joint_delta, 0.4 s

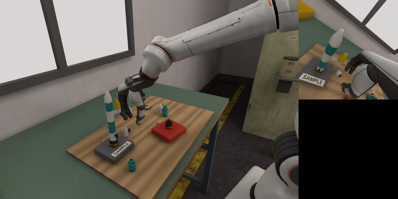R joints -23 -6 118 -30 41 20, 553 185 918, -2 -2 -100, 100 9 -2, 44, tips 21 34 176, 34 99 178, 9 99 178, -14 57 94, -30 56 84. Torso joints 354. Camera 34 520 1290, 70 -57 -43, -64 -77 -2

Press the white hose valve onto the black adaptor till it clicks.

R524542480671434280499t500500500m500499500r500500499l500500500
